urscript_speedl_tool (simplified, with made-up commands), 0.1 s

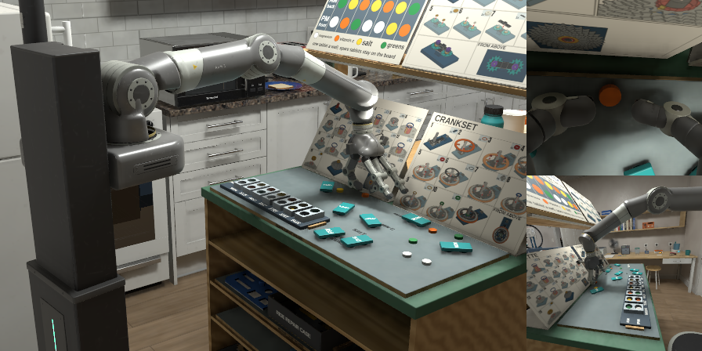R 308 668 1853, 8 99 -11, 60 -14 -79, 30, tips 0 -28 158, 30 125 157, 0 25 161, -30 122 159. Base. Camera 702, 0 32 95, 100 0 0

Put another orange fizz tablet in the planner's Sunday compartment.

speedl(in_tool([0.003, -0.008, 0.036, 0.00, 0.00, 0.00]), a=5)
rq_move(218)
set_thumb([0.000, 0.000, 0.000])
set_index([0.000, 0.000, 0.000])
set_middle([0.000, -0.026, 0.000])
set_ring([0.000, 0.000, 0.000])
set_base([0.000, 0.000, 0.00])
